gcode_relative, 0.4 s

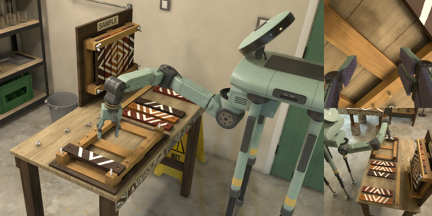R 666 362 115, 13 1 -99, 70 70 10, 64. Base. Camera -101 1442 1006, 37 -79 -49, -88 -46 7

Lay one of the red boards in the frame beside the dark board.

G91 G1 X5.8 Y-108.9 Z9.7 A9.8 B-2.7 C-40.8 S64.4
